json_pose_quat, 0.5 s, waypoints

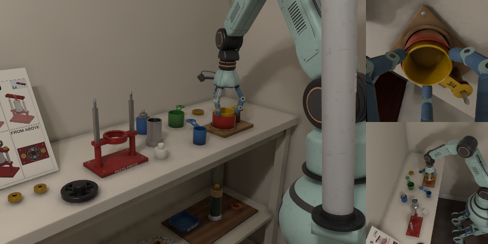R 397 -234 921, 0 -1 -100, 5 -100 1, 69, tips 0 -42 146, 38 21 146, -37 22 147. Base. Camera -201 809 1295, 57 -75 -34, -79 -61 3
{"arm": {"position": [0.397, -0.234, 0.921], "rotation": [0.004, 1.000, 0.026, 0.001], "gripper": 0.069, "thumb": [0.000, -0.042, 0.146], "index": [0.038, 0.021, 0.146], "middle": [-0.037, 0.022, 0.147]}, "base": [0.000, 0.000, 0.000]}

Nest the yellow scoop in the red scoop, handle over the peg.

{"arm": {"position": [0.396, -0.234, 0.921], "gripper": 0.080, "thumb": [0.000, -0.048, 0.146], "index": [0.042, 0.024, 0.146], "middle": [-0.042, 0.024, 0.147]}}
